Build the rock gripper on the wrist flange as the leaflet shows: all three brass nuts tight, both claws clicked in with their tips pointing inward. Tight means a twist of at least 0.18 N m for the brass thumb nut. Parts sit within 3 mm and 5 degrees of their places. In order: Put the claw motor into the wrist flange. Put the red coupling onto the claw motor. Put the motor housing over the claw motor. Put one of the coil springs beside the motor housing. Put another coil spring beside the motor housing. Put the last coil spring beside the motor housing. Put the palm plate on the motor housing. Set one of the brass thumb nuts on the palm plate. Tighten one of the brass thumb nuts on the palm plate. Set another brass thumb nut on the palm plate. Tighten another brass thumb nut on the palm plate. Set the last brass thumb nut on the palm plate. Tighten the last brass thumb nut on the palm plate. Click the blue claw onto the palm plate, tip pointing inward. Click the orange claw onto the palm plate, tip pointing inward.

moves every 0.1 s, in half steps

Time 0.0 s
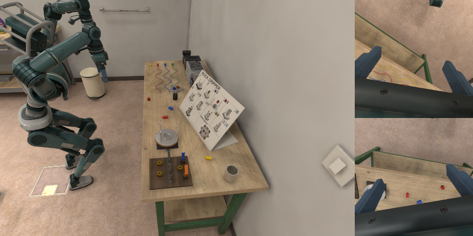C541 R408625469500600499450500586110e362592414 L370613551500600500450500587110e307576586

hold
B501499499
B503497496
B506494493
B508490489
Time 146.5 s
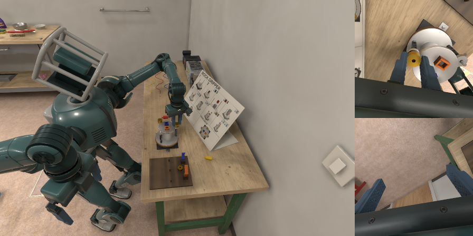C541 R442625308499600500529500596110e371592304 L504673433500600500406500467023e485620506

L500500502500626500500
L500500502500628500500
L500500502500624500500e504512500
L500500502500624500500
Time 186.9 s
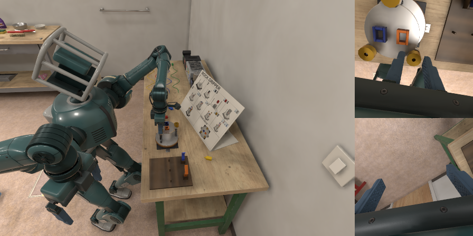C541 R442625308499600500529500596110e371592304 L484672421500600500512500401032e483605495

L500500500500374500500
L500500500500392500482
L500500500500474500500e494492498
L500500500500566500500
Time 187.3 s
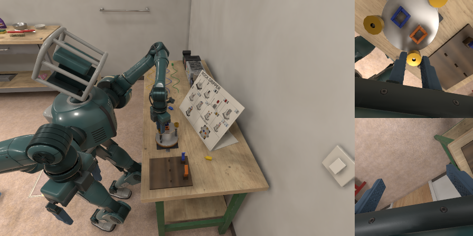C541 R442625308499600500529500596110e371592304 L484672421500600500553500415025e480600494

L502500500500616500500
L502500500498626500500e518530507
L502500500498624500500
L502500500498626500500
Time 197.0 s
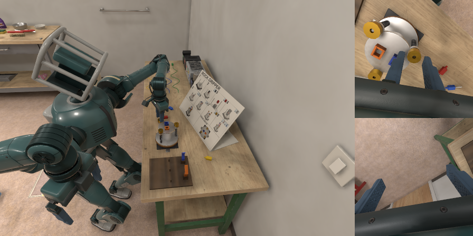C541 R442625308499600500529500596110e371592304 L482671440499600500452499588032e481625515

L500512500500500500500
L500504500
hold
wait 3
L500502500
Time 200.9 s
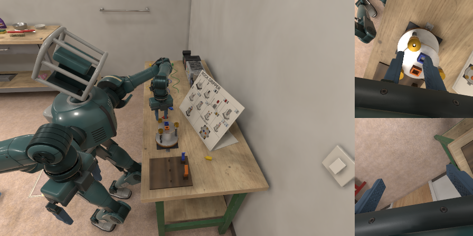C541 R442625308499600500529500596110e371592304 L485666436499600500591500541035e485628510

L525502464500430500500
L525506464500430500500
L525506464500430500500
L525506464500430498500
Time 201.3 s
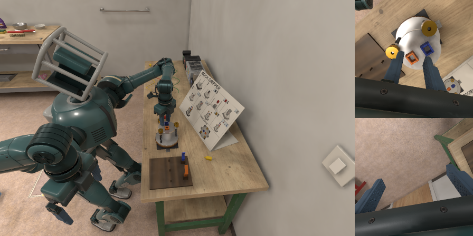C541 R442625308499600500529500596110e371592304 L490667429499600500560500580035e488625503

L523504464500430498500
L523504464500430500500e511484465
L525504464500430500500e509482467
L525504464500430500500e509484467
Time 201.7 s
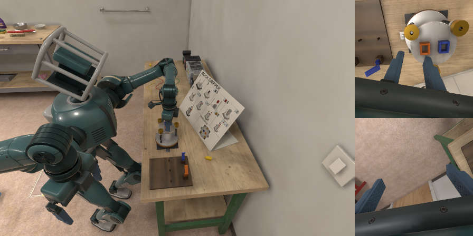C541 R442625308499600500529500596110e371592304 L495668421499600500514500599035e490622496

L525506464500430500500e509488465
L523506464500430500500
L523504464500430498500
L525504464500428498500
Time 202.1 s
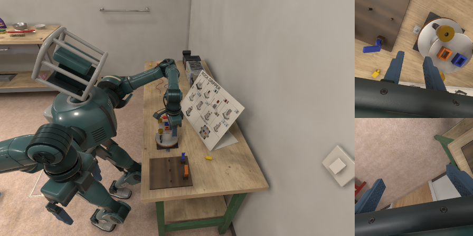C541 R442625308499600500529500596110e371592304 L500669413500600500464500593035e492620489

L525504464500430500500
L525506464500430500500
L523506464500430500500e503486460
L523504464500430498500
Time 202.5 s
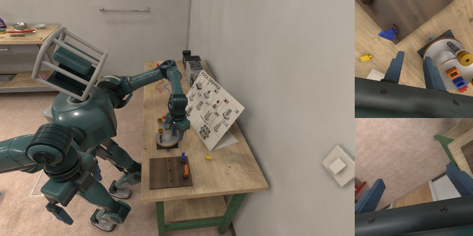C541 R442625308499600500529500596110e371592304 L505670406499600500423499564035e494618481

L525504464500430498500
L525504464500430500500
L525506464500430500500
L523504466500434500500
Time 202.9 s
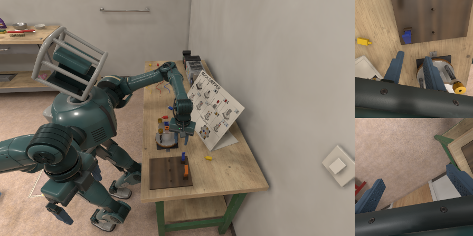C541 R442625308499600500529500596110e371592304 L510671398499600500402499519035e494617473

L520506469500440498500
L516514477500456498500
L509524485500470500500
L505526492500486500500
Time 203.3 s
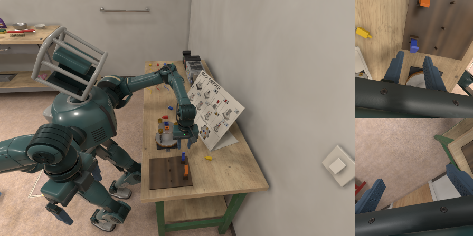C541 R442625308499600500529500596110e371592304 L513675394499600500401499490035e494617467

L502522498
L500512500
L500504500500500500500e498496500
hold
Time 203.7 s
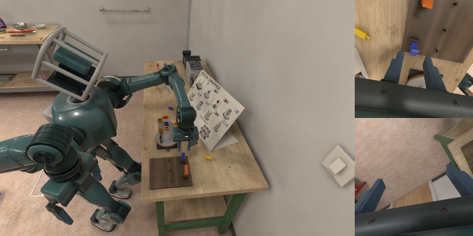C541 R442625308499600500529500596110e371592304 L513677394499600500401499489035e495618466

hold
L500518500
L498536500
L498554502
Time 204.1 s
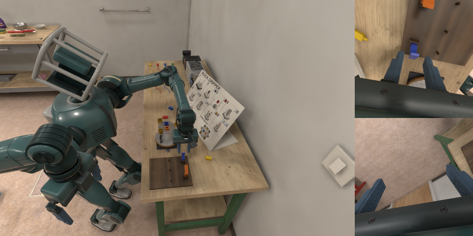C541 R442625308499600500529500596110e371592304 L513682394499600500401499489035e495619466

L500560500500502500500
L500556500
L498546500
L498530500
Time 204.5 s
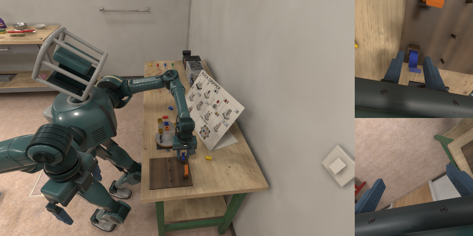C541 R442625308499600500529500596110e371592304 L512692394499600500400499490035e497625466

L500520500
L500510500
hold
hold
L502500500500500500473
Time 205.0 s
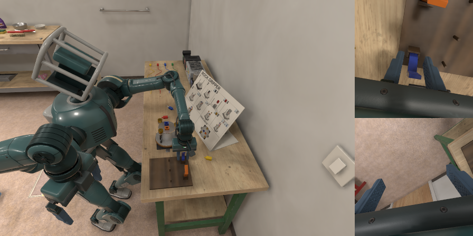C541 R442625308499600500529500596110e371592304 L512694394499600500400499490035e497626466

hold
L500500500
hold
hold
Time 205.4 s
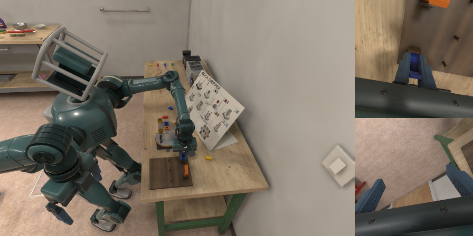C541 R442625308499600500529500596110e371592304 L513694394500600500400500490014e497626466

hold
L500496500
L500478500
L498456500
L496428506
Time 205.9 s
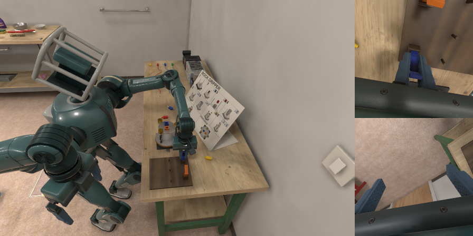C541 R442625308499600500529500596110e371592304 L513690394500600500400500490014e496624466

L493408514e485452517
L486406531
L474416550
L463436569
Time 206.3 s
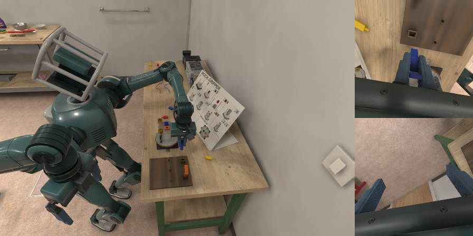C541 R442625308499600500529500596110e371592304 L509672400500600500400500490014e493615473

L458452583
L455466589500498502500
L453472591
L453474591
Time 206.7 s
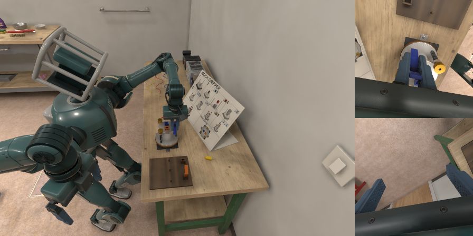C541 R442625308499600500529500596110e371592304 L500663418500600499401500489014e488612492

L453474589e462496585
L460478579
L465486564
L479504539
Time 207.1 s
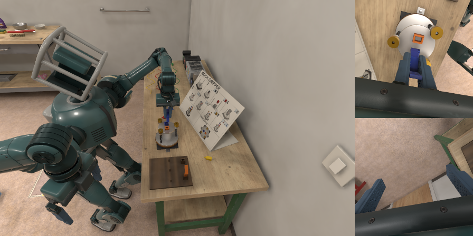C541 R442625308500600500529500596110e371592304 L492659434500600499401500489014e480612508

L491518517
L498524506
L500520502
hold
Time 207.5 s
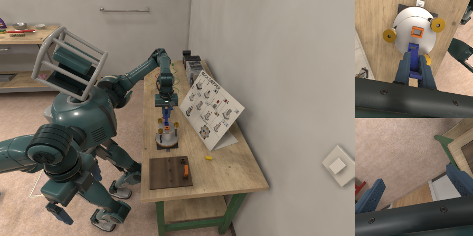C541 R442625308499600500529500596110e371592304 L490663436499600500401499489014e480615510

hold
hold
L500502500500498500500
L502502500
L502506500
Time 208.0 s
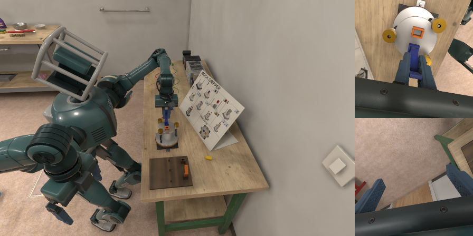C541 R442625308499600500529500596110e371592304 L490663436499600500401499488014e480615510

L502508500
L500510500
L500510500
L500512500
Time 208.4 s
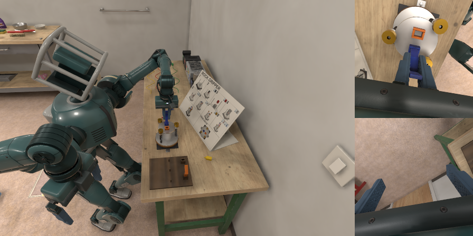C541 R442625308499600500529500596110e371592304 L491665436499600500401499488014e480616510

L500512500
L500514498
L500512500
L500512500
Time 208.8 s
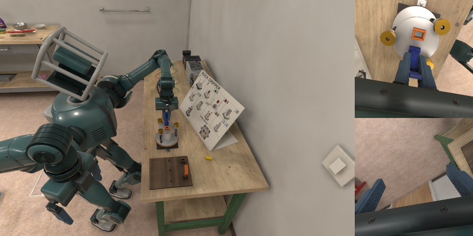C541 R442625308499600500529500596110e371592304 L491668436499600500401499489014e481616510

L500512500
L500516498
L500520498
L500522500
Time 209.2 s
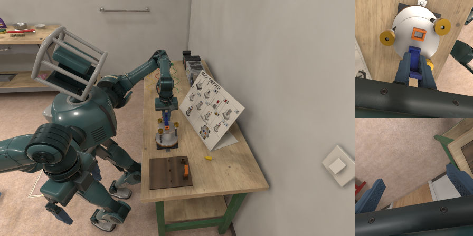C541 R442625308500600500529500596110e371592304 L491668436500600500401500488014e481617510

hold
hold
L500508500
L502496500
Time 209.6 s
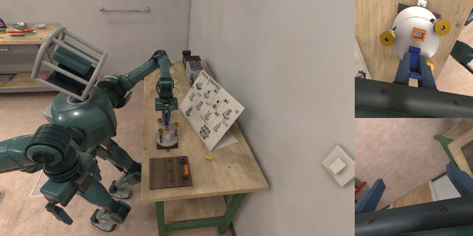C541 R442625308500600500529500596110e371592304 L491668436500600500401500488014e481617511

L502494498
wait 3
L500500500500500500500
hold
hold
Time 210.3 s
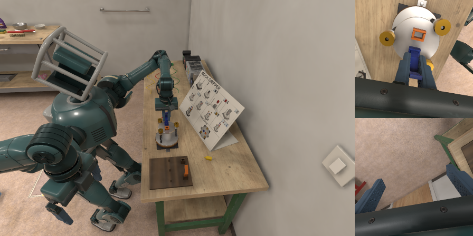C541 R442625308499600500529500596110e371592304 L491668436500600500401500489014e481617511

hold
L500500500500500500512
hold
hold
hold
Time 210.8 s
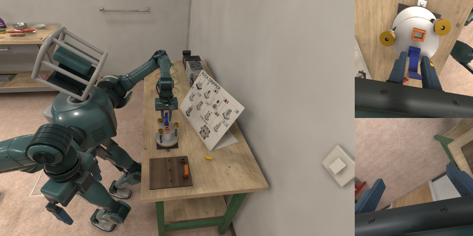C541 R442625308499600500529500596110e371592304 L491668436500600500401500489026e481617511

L500498500
L500480500500500502500
L502454498
L505424492
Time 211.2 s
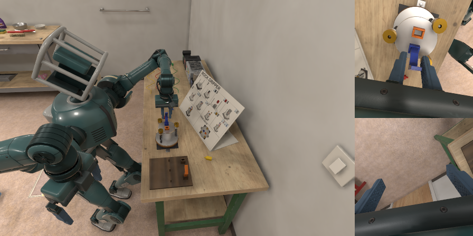C541 R442625308499600500529500596110e371592304 L491662436500600500401499489026e480616510

L507408484500500500508
L517436455
L528478424e526468424
L535516404502500500500e533480408
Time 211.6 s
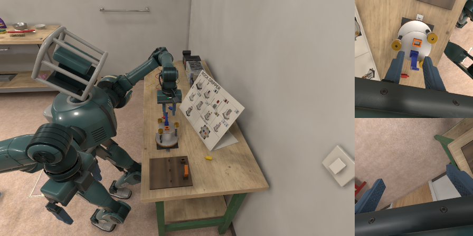C541 R442625308499600500529500596110e371592304 L495651425499600500401499489034e483609501

L537532403e533492406
L538540401
L539542401
L538542401
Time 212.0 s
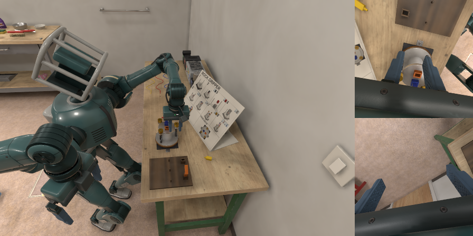C541 R442625308499600500529500596110e371592304 L503659404499600501401499488034e489609480

L538542401
L538542401
L538540401
L537538406498502498500
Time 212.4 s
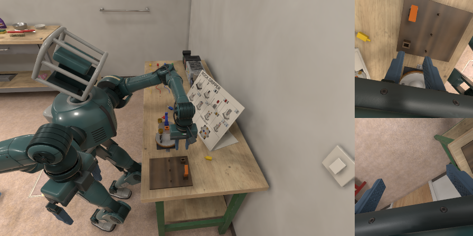C541 R442625308499600500529500596110e371592304 L510666384499600501401499489034e492614459

L535538412
L527538434
L517540457
L509534481
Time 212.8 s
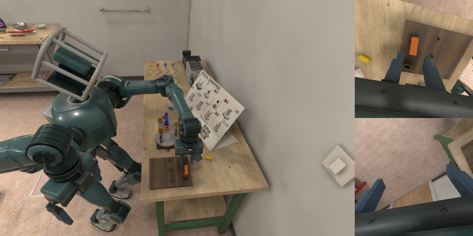C541 R442625308499600500529500596110e371592304 L515674372499600500401499489034e491620443

L505526492
L500516498
hold
hold
hold
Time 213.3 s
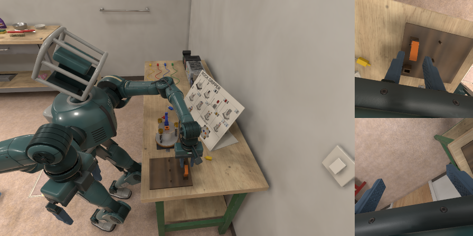C541 R442625308499600500529500596110e371592304 L515677371499600500401499489034e491622443

L500516500
L500536500
L500556500
L500562500500502500500e506522498
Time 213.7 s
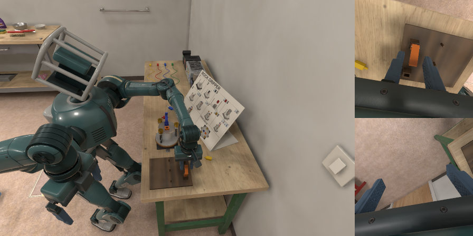C541 R442625308499600500529500596110e371592304 L515683371500600500401500489034e492625443

L500556500
L500544500
L500530500
L500520500
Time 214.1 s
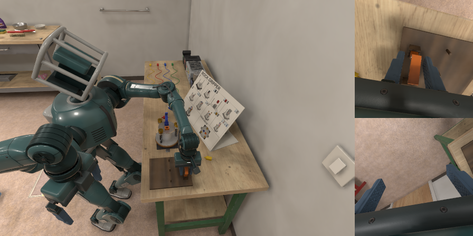C541 R442625308499600500529500596110e371592304 L515693371499600500400499490034e493629442

L500510500
hold
hold
L500498500500500500474
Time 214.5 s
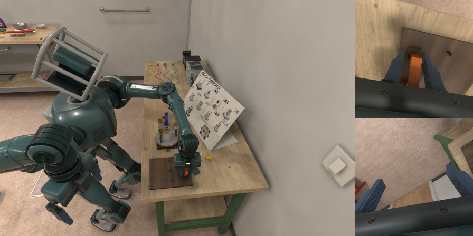C541 R442625308499600500529500596110e371592304 L515694371499600500400499490034e493629443

hold
hold
L500500500
hold
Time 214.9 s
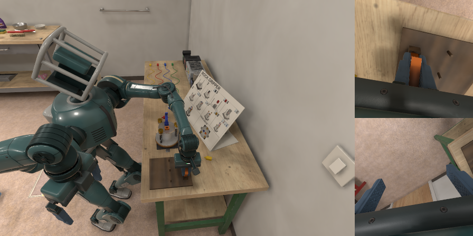C541 R442625308499600500529500596110e371592304 L515694371499600500400499490014e493629443

hold
L500496500
L500476500
L500452504
L490432523
